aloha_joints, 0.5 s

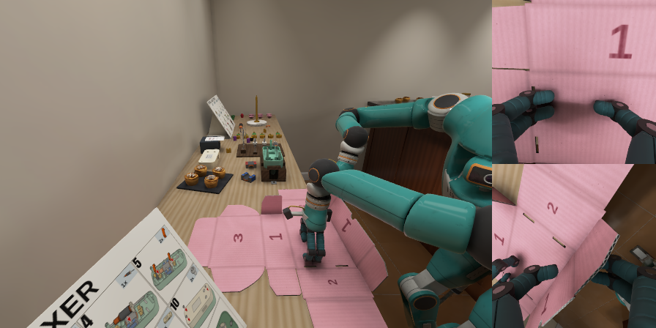R joints 77 64 -58 126 -116 75 42, 462 -119 40, 30 23 -93, -73 -57 -38, 38, tips 0 -29 129, 12 25 130, -12 28 131. L joints 94 35 -68 76 -108 87 -29, 582 59 5, 10 3 -99, 1 -100 -3, 50, tips 0 34 130, 12 -33 132, -12 -34 132. Torso joints 419. Base. Camera 724 537 479, 4 -91 -40, -100 -3 -3
[1.644, 0.605, -1.184, 1.320, -1.886, 1.513, -0.511, 0.40, 0.000, 0.034, 0.130, 0.012, -0.033, 0.132, -0.012, -0.034, 0.132, 1.345, 1.116, -1.017, 2.202, -2.030, 1.307, 0.727, 0.30, 0.000, -0.029, 0.129, 0.012, 0.025, 0.130, -0.012, 0.028, 0.131, 0.419, 0.000, 0.000, 0.000]

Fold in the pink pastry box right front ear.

[1.630, 0.599, -1.198, 1.309, -1.897, 1.498, -0.521, 0.46, 0.000, 0.039, 0.134, 0.012, -0.033, 0.132, -0.012, -0.038, 0.136, 1.402, 1.130, -1.011, 2.011, -1.819, 1.248, 0.283, 0.32, 0.000, -0.030, 0.130, 0.012, 0.027, 0.131, -0.012, 0.028, 0.130, 0.419, 0.000, 0.000, 0.000]
